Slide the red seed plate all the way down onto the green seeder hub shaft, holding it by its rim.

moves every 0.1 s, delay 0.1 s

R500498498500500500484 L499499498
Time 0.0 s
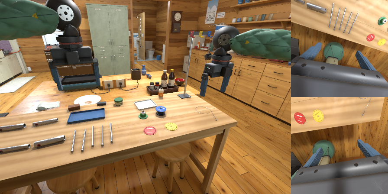C526 R575562384500600500592500538110e672520304 L444545361500600500592500538110e344510286

R492501499500502500500
R480504501500504500500
R466509503500506500500 L499498499
R457513503500508500500
R452516504501510500500
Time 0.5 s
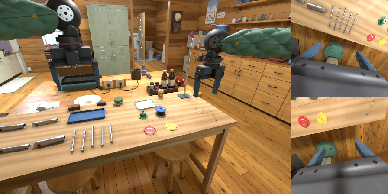C526 R565565385500600499595500532094e667511307 L443545361500600500592500538110e344510286

R450518504501510500500
R450521504500510501500
R451523504500510501500
R453525504501510501500
R454527504501510501500
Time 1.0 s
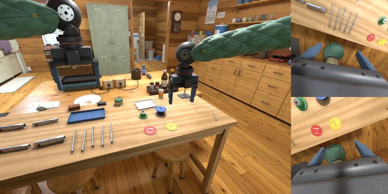C526 R540576388501600499599499514094e646490321 L444545361500600500592500538110e345510286

R456529504501510501500
R457531504501511501500
R460534503500511501500
R463537503500510501500e459511540
R468539503501510501500e472528543
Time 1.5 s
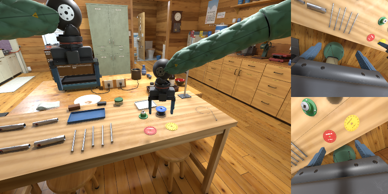C526 R519593391501600499600499495094e621481338 L444545361500600500592500538110e345510286

R474540503501510501500e478533540
R482537501501510501500e478523530
R489531499500508501500 L500499498
R495521499500505500500
R498514499
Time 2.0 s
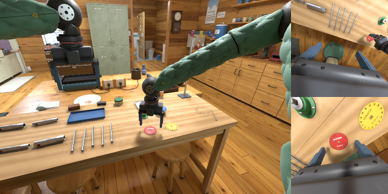C526 R508614392500600499598499479094e609491354 L444544361500600500592500538110e345509286

R499507499
hold
hold
hold
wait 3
R500497498
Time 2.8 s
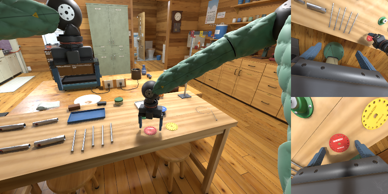C526 R508616392500600500598500478094e608492355 L444545361500600500592500538110e345509286

hold
hold
hold
R499499499
R499501499
R500502499
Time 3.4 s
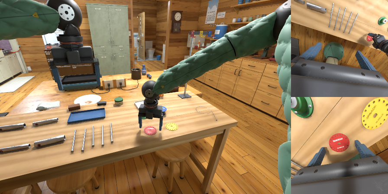C526 R508616392500600500598500478094e608492355 L444545361500600500592500538110e345509286

R500503499
R500502499
R500502499
R500502499
R500502499
